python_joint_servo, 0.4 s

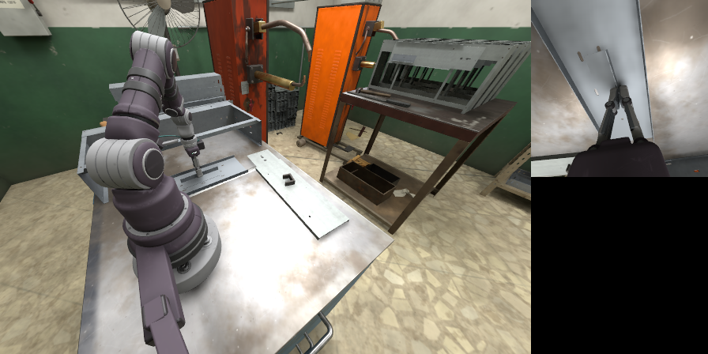R joints -54 50 18 100 16 31 56, 117 248 823, 0 0 -100, -2 100 0, 1. Camera 47 -269 1196, 42 64 -64, 83 -55 0
arm.servo_j([-0.937, 0.869, 0.316, 1.742, 0.282, 0.542, 0.982])
arm.gripper.move(0.001)

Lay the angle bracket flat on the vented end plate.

arm.servo_j([-0.936, 0.863, 0.317, 1.744, 0.282, 0.547, 0.982])
arm.gripper.move(0.016)
